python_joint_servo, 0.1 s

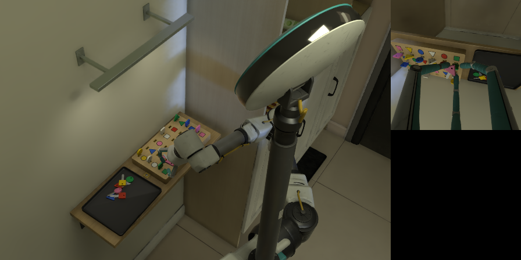R joints 99 39 -80 132 74 -101 8, 563 -86 116, 45 -5 -89, 15 99 2, 31, tips 0 -24 199, 16 9 199, -20 13 200. Torso joints 299. Base. Camera -318 538 1514, 51 -43 -74, -62 -78 3
arm.servo_j([1.722, 0.687, -1.394, 2.302, 1.291, -1.763, 0.137])
arm.gripper.move(0.031)
arm.move_thumb(0.000, -0.024, 0.199)
arm.move_index(0.016, 0.009, 0.199)
arm.move_middle(-0.020, 0.013, 0.200)
torso.move(0.299)
base.move(0.000, 0.000, 0.000)

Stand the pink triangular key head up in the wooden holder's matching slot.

arm.servo_j([1.659, 0.749, -1.334, 2.300, 1.180, -1.689, 0.597])
arm.gripper.move(0.027)
arm.move_thumb(0.000, -0.022, 0.199)
arm.move_index(0.016, 0.010, 0.199)
arm.move_middle(-0.017, 0.010, 0.199)
